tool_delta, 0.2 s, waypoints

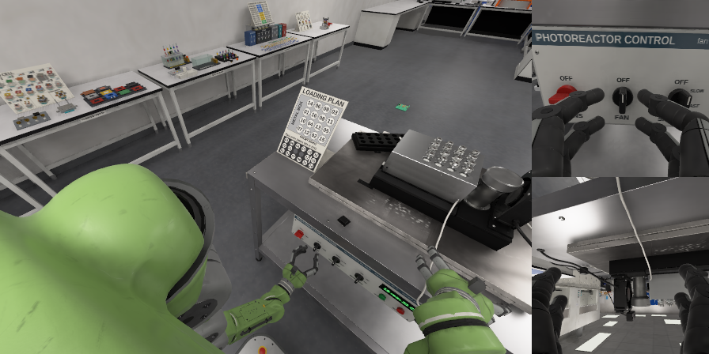R 439 504 154, 69 58 44, -53 0 85, 126, tips 18 -74 147, 18 74 147, -18 74 147, -18 -74 147. L 182 839 361, 65 1 76, 76 0 -65, 36, tips 18 26 147, 18 -26 147, -18 -26 147, -18 26 146. Base. Head 42 46. Camera 1681, 0 72 69, 100 0 0

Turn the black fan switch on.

R500500500t500500500i500500500m500500500r500500500 L493501505497501499501t500500500i500500500m500501500r500500500 B500500500
